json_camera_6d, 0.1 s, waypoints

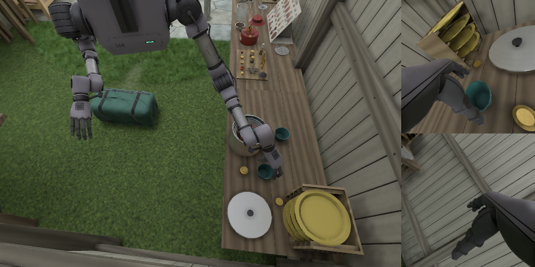R -526 -11 914, -9 89 44, 39 44 -81, 96, tips 15 -12 123, 26 105 124, 5 106 125, -16 106 122, -40 102 103. L 338 177 990, 2 51 86, -63 -66 40, 96, tips 15 11 123, 26 -104 125, 5 -104 125, -11 -40 66, -27 -38 60. Base. Camera 1867, -2 -51 -86
{"right": {"position": [-0.526, -0.011, 0.914], "rotation": [0.918, -0.093, 0.386, 0.386, 0.440, -0.811], "gripper": 0.096, "thumb": [0.015, -0.012, 0.123], "index": [0.026, 0.105, 0.124], "middle": [0.005, 0.106, 0.125], "ring": [-0.016, 0.106, 0.122], "little": [-0.040, 0.102, 0.103]}, "left": {"position": [0.338, 0.177, 0.990], "rotation": [-0.773, 0.552, -0.311, -0.634, -0.662, 0.401], "gripper": 0.096, "thumb": [0.015, 0.011, 0.123], "index": [0.026, -0.104, 0.125], "middle": [0.005, -0.104, 0.125], "ring": [-0.011, -0.040, 0.066], "little": [-0.027, -0.038, 0.060]}, "base": [0.000, 0.000, 0.000]}

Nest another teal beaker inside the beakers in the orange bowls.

{"right": {"position": [-0.525, -0.010, 0.915], "rotation": [0.920, -0.084, 0.383, 0.379, 0.449, -0.810], "gripper": 0.096, "thumb": [0.015, -0.012, 0.123], "index": [0.026, 0.105, 0.124], "middle": [0.005, 0.106, 0.125], "ring": [-0.016, 0.106, 0.122], "little": [-0.040, 0.102, 0.103]}, "left": {"position": [0.338, 0.178, 0.993], "rotation": [-0.781, 0.545, -0.304, -0.624, -0.668, 0.406], "gripper": 0.096, "thumb": [0.015, 0.011, 0.123], "index": [0.025, -0.104, 0.125], "middle": [0.005, -0.104, 0.125], "ring": [-0.012, -0.040, 0.065], "little": [-0.028, -0.038, 0.058]}, "base": [0.000, 0.000, 0.000]}
